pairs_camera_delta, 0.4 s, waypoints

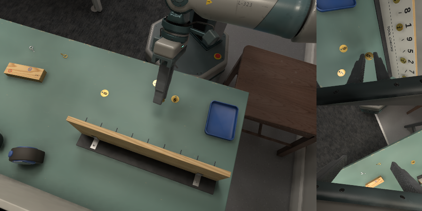R -289 -352 578, -1 39 92, 58 75 -31, 128. L 6 -25 600, -19 80 56, -36 48 -80, 24. Camera 620, 1 -39 -92

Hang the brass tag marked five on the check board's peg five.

R: position x=+0 y=+0 z=+0 rotation rx=+0.0 ry=+0.1 rz=+0.0 | L: position x=-29 y=+24 z=-21 rotation rx=-8.6 ry=-30.1 rz=-10.7 grip=-2
